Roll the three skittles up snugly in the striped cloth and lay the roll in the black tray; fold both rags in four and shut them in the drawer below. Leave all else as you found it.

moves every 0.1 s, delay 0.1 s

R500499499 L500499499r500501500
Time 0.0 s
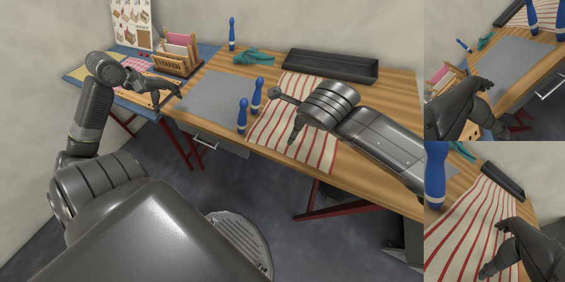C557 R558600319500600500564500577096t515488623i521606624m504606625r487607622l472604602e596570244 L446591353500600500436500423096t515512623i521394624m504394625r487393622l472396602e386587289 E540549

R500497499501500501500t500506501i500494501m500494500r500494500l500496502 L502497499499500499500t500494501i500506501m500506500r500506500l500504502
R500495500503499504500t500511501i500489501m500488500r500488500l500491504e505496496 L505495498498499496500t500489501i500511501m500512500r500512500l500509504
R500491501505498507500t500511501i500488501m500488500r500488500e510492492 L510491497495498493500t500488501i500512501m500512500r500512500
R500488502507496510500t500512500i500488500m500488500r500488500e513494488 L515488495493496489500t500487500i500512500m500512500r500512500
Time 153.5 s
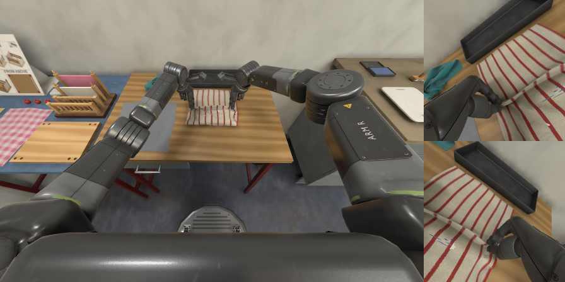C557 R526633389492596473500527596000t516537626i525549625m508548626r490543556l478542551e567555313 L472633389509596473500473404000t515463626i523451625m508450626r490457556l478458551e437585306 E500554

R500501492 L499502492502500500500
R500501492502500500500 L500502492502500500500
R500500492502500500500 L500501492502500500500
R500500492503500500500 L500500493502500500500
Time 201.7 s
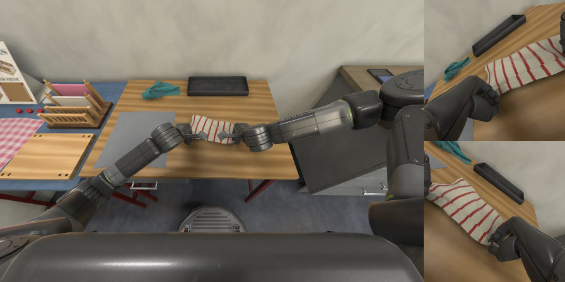C557 R524633334492600503500497600003t515537624i521555626m504557625r487557622l471558610e597547302 L473633334508600503500503400007t515465624i522444626m504443625r487440622l472439610e404612270 E500554

R500500491r501510499l501511499 L500501491t500508500i499489499r500492499l501491499
R500500491t500495500i500505499r500506499 L500500491r500496500
R500500491i500501500 L500500491
R500500491r500501500 L500500491e496500498
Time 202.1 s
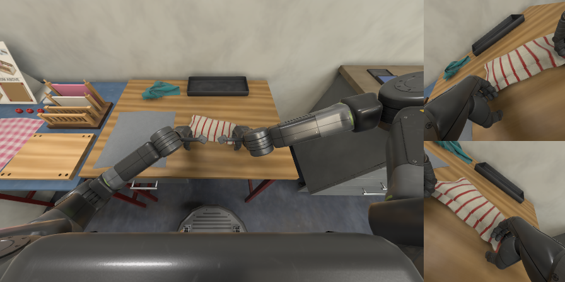C557 R524634331492600503500497600032t515523624i521570625m504571626r487570621l472572609e598548302 L473634331508600503500503400031t515476624i521430625m504430625r487430622l473427609e404612269 E500554

R500500491 L500500491
R500500492 L500499491
R500500491 L500499491
R500499491 L500500491
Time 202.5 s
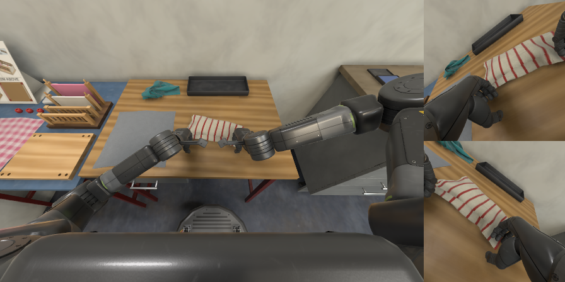C557 R524634328492600503500497600033t515523624i521571626m504571626r487571621l472572609e598549301 L473634328508600503500503400032t515477624i521430625m504430625r487429622l473427609e402612268 E500554

R500499491 L500500491
R499498491 L500499491
R498494491 L501494492
R497488492 L503488492
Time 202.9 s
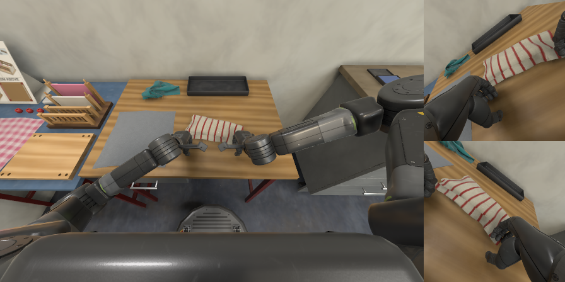C557 R524633324492600503500497600033t515523624i521571626m504571626r487571621l472572609e598550301 L473634325508600503500503400032t515477624i521430625m504430625r487429622l473427609e402613266 E500554

R495480495 L505480494
R493475497 L507474497
R491470503 L509470503
R490469508e493476502 L510469508
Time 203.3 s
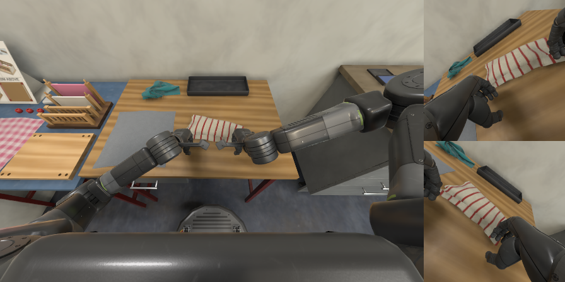C557 R522626323492600503500497600033t515523624i521571626m504571626r487571621l472572609e598547302 L475626323508600503500503400032t515477624i521430625m504430625r487429622l473427609e404613269 E500554

R491471514 L509471513
R492475516 L508475516
R494481515 L506481515
R495487511 L504487512
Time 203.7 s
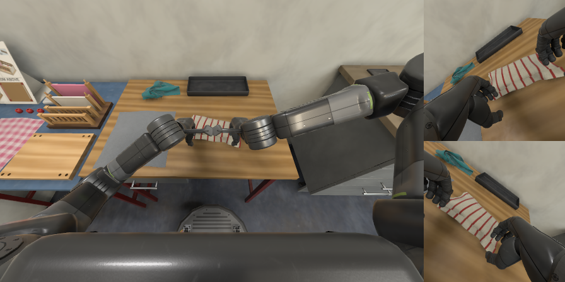C557 R519616328492600503500497600033t515523624i521571626m504571626r487571621l472572609e596538302 L479616328508600503500503400032t515477624i521430625m504430625r487429622l473427609e411610278 E500554

L502493506
R499497502
hold
hold
